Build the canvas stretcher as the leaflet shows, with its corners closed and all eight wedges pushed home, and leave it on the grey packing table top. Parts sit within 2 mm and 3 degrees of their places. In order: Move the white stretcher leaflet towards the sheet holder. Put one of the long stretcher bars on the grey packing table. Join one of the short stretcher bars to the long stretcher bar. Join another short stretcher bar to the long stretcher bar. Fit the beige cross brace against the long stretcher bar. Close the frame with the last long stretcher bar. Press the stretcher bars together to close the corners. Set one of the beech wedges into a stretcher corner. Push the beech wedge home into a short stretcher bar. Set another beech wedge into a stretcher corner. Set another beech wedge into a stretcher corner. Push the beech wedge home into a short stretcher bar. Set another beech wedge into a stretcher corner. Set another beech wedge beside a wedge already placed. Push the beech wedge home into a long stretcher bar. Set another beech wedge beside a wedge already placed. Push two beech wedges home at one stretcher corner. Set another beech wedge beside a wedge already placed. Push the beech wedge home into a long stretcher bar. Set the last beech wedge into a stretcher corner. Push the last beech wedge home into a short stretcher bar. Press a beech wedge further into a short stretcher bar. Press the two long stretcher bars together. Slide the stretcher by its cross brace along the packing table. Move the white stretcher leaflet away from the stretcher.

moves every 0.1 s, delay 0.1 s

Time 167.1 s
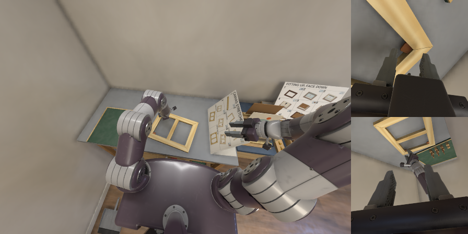C556 R567630320442571539444499417052e568535268 L475705397484586548469449581042e475593336

L481473479506492494489
Re500499500 L471482469509487489500e476486464
Re500499500 L464493461511484485500e471497458
L461499457512483483500e469500460
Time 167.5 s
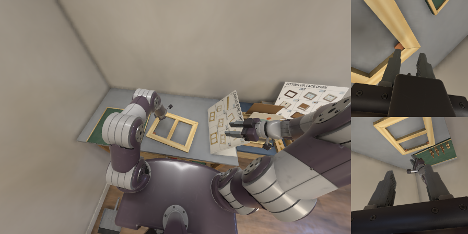C556 R567630320442571539444499417052e568535268 L465696387487583555452446570031e466587321

L461500456512483482500e469500471
Re502499502 L462500456511484480500e466496487
Re501500501 L464500457510485478500e460497499
Re499501499 L465500457509486477500e450502503
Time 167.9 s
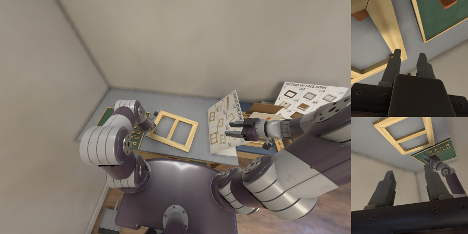C556 R567630321441571539444499417052e569535269 L448696369494575566424454546031e451586314

L464499458509486476500e441507493
Re500500500 L464498457508487475500e435511477
L465498458507488475500
L470502464506490477500
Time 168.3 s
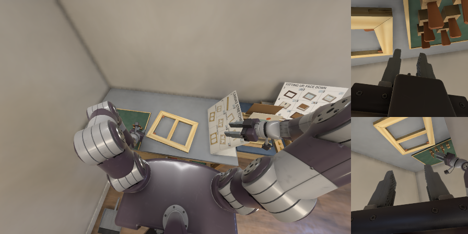C556 R567631321441571539444499417052e569535269 L432696350506567574405480525031e424589305

L477507472504492482500
L487514483502496490500
L496517494
L500511499500499499500
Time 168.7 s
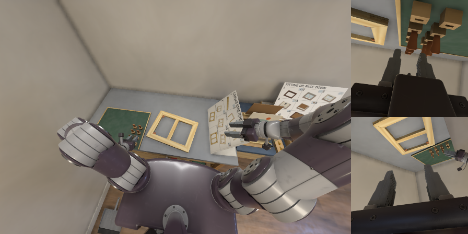C555 R567630321442571539444499417052e569535269 L424701341513561579401501516031e412598297

hold
hold
hold
hold
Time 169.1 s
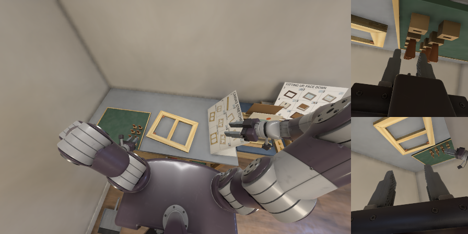C556 R567631321442571539444499417052e569535269 L424703340513561579401501515031e411599297

hold
L501500500
L501500501
hold
